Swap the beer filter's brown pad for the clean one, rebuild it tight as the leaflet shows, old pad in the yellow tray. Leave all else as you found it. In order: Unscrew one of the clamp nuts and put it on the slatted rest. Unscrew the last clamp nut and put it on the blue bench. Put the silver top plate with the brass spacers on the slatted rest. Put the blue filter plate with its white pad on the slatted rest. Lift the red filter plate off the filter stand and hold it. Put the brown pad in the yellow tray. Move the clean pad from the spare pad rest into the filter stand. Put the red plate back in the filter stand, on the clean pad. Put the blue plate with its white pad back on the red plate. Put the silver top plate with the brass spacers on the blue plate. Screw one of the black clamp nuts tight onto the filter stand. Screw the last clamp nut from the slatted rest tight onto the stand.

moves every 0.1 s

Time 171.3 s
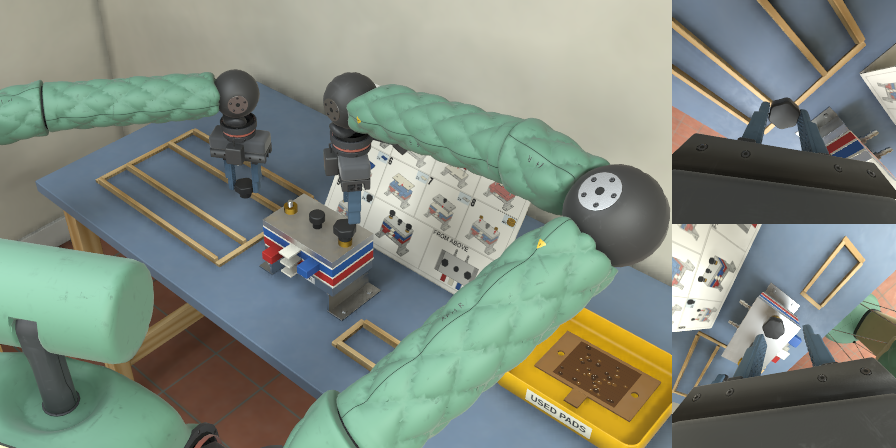C539 R504730540500600500511500401052e577655437 L451760598500600500597500477040e329699563

R521495464500482500500 L501463492500482500500e505483496
R525494457500481500500 L500462491500481500500e505480495
R526493455500482499500 L500462490500481500500
R526493455499482499500 L500466492500484500500
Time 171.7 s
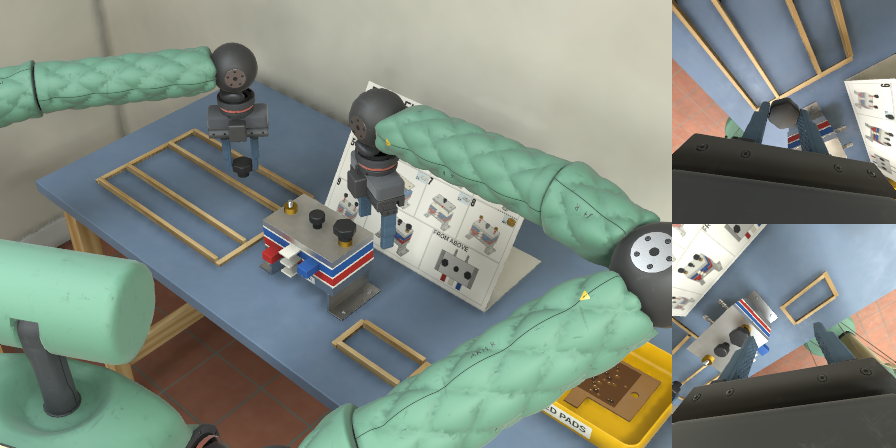C539 R515728523500600501539501408080e588663419 L452742594500600500600500508040e329690560

R525493455499481500500e521527460 L500474495500488500500
R524494457499481500500e519527460 L499485497500492500500
R525494457500481500500e518531459 L499492499
R521494462500484500500
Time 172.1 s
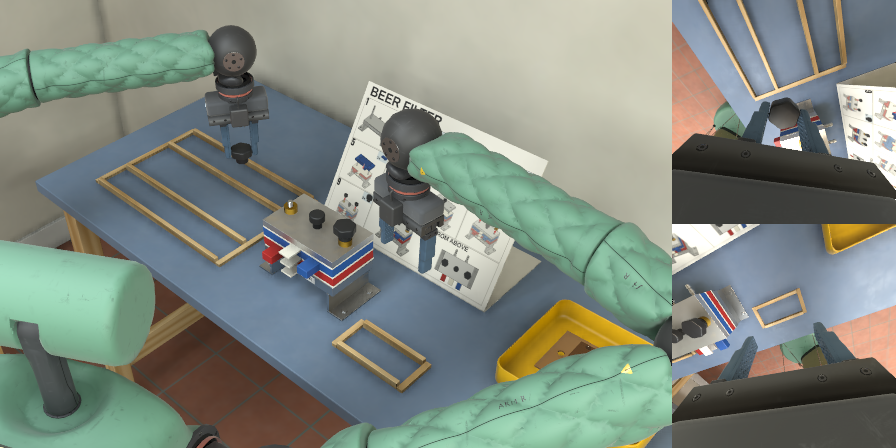C539 R525726504500600501563501422080e597676400 L452735592500600500598500520040e330686559

R515495472499489499500
R508497485499494499500
R502498494
hold
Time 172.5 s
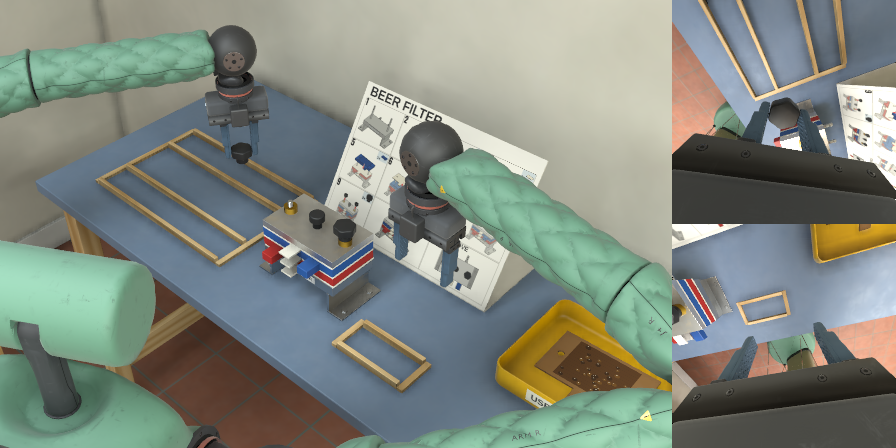C539 R530725496500600500571500430080e600683392 L452735592500600500598500520040e330686559

hold
hold
hold
L498498499500478500500
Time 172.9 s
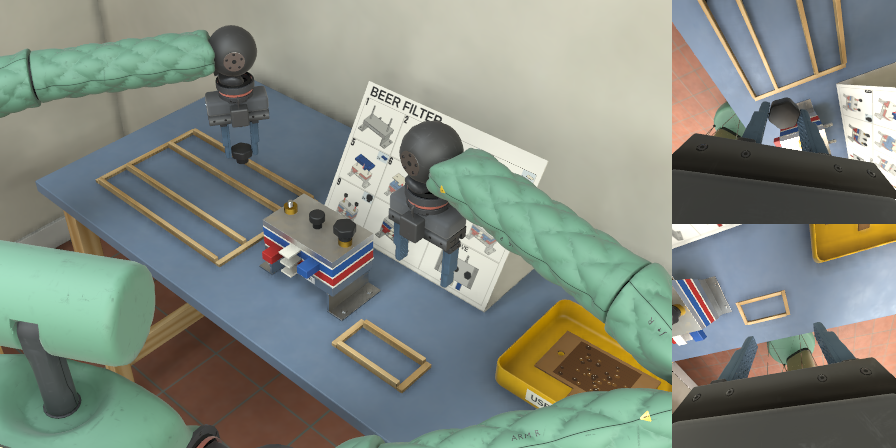C539 R530725496500600500571500430080e600683392 L452735592500600500598500520040e330686559

L498499499500455500500e505491498
L499498499500446500500
L499498499500450499500e506488497
L499498499500467499500
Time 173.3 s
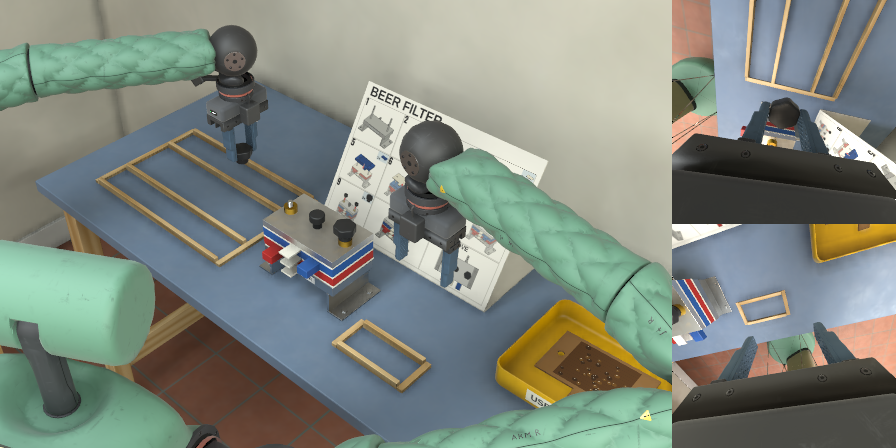C539 R530725496500600500571500430080e600683392 L452735592500600500569501572040e330681557

L498498499
hold
hold
L505499494
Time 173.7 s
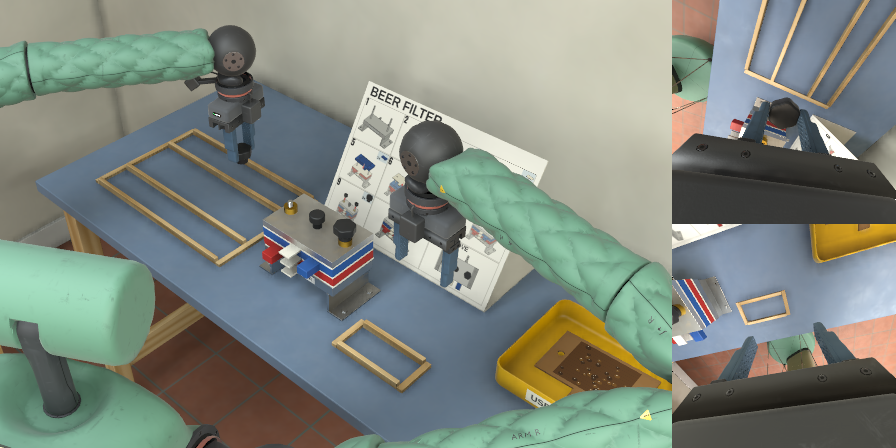C539 R530725496500600500571500430080e600683392 L452735592500600500554500584040e330680557

L513499486
L524499475
L534499466e532495504
L539499461e538493503
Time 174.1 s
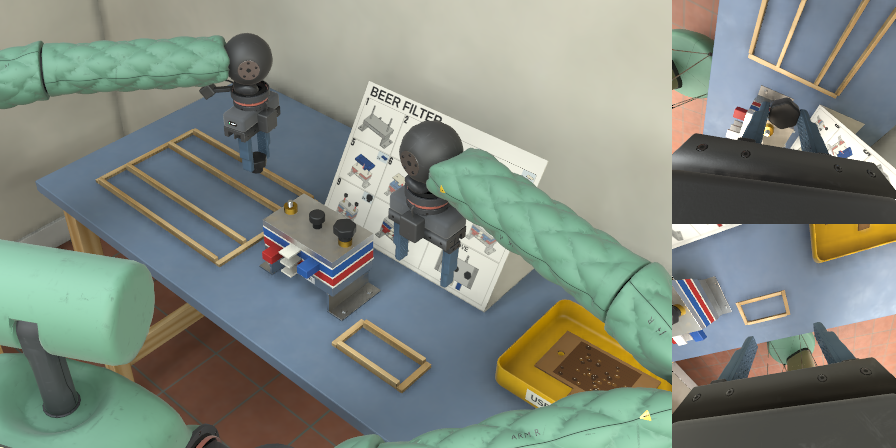C539 R530725496500600500571500430080e600683392 L462735583500600500554500584040e337678558

L538501462e538495503
L529508470
L518513481
L508512491
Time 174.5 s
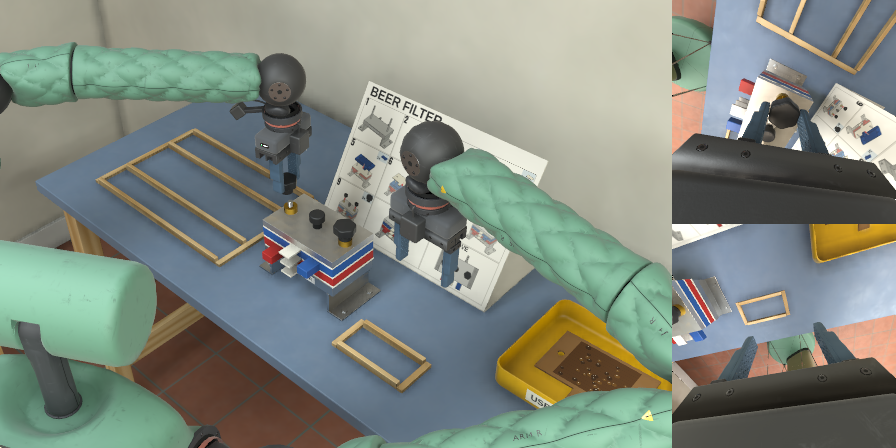C539 R530725496500600500571500430080e600682392 L474738571500600500554500584040e348677558

L501505497500500500500
hold
hold
hold
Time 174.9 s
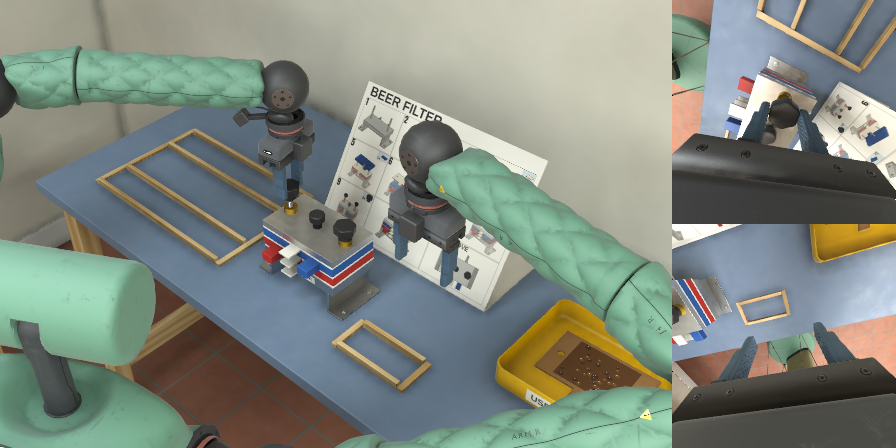C539 R530725496500600500571500430080e600682392 L475740570500600500554500584040e349677559

hold
L499502500
L498505500
L498506499
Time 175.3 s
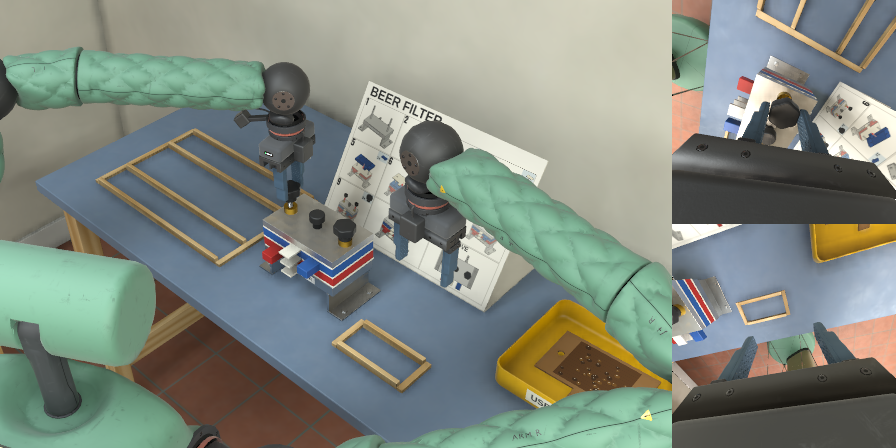C539 R530725496500600500571500430080e600682392 L476742570500600500554500584040e349678559

L499506499
L499504499
hold
hold
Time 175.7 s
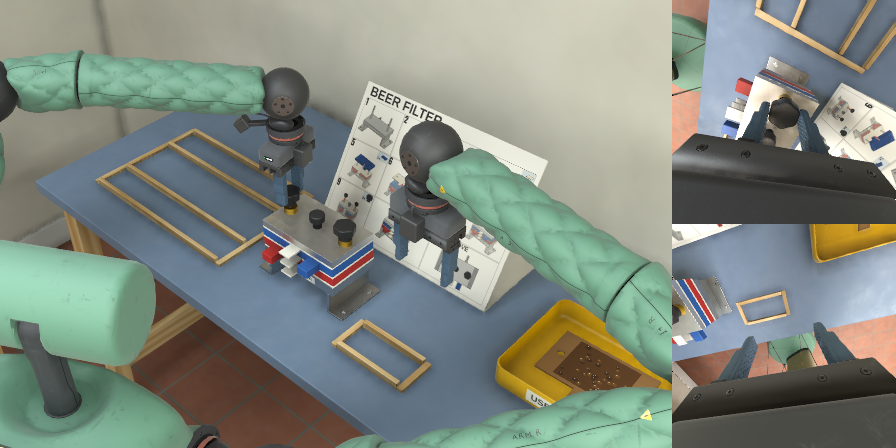C539 R530725496500600500571500430080e600682392 L475744570500600500554500584040e349679559

L499499499500522500500e505509504
L499499499500545500500
L499499499500555500500e504520508
L499499499500557500500
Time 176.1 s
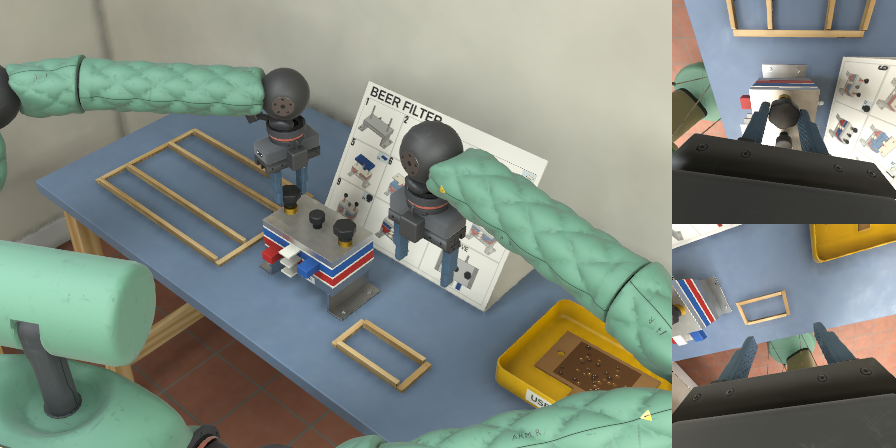C539 R530725496500600500571500430080e600682392 L475744570500600500589500546040e349683561

L499499500500556500500e504521508
L499499500500556500500
L499499500500556500500e505518506
L499499500500556500500
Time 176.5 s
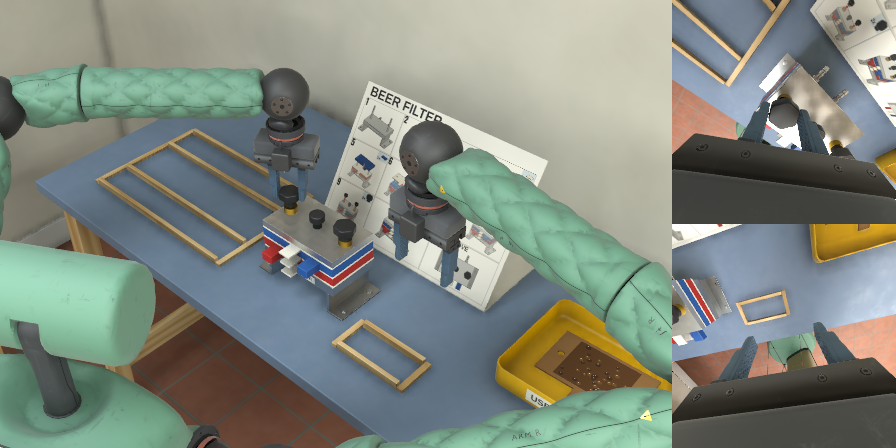C539 R530725496500600500571500430080e600683392 L475744570500600500594500466040e349690564

L499499500500555500500e506518506
L499499500500557500500
L500499499500556500500e506515505
L500499499500556500500
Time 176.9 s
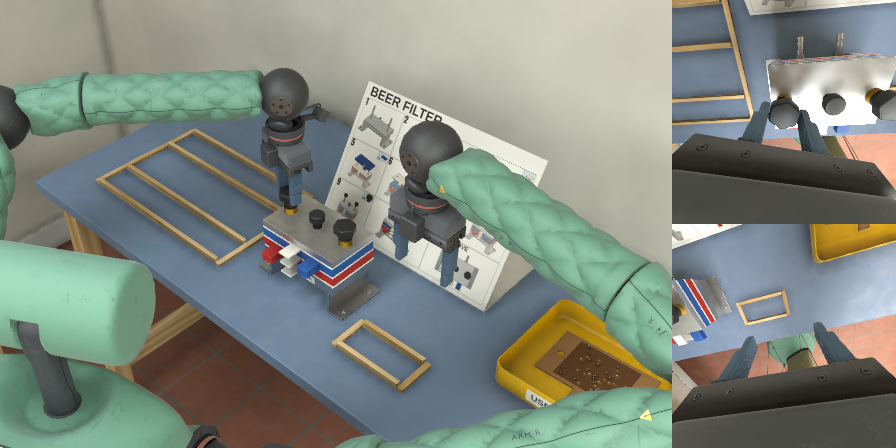C539 R530725496500600500571500430080e600682392 L475744570500600500539500408040e349696565

L500499499500555500500e506515504
L500499499500556500500
L500499499500556500500e506515504
L500499499500557500500
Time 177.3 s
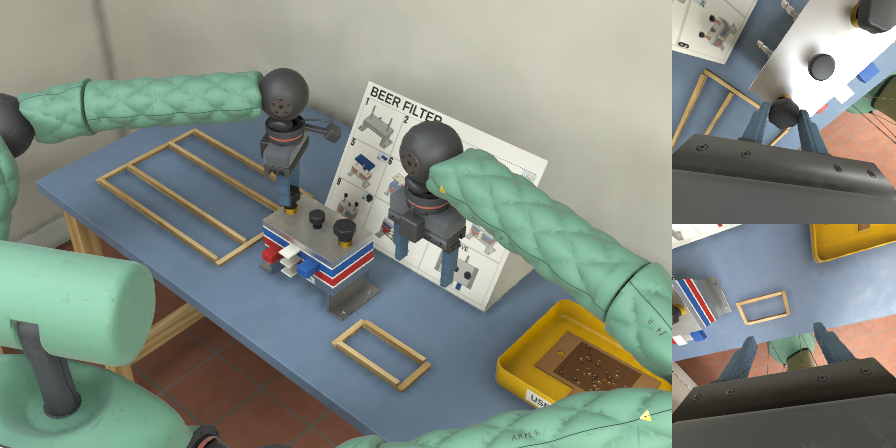C539 R530725496500600500571500430080e600683392 L475744570500600500460500408040e350702567

L500499499500556500500e506513503
L500499499500557500500
L500499499500556500500e506514503
L499499499500556500500
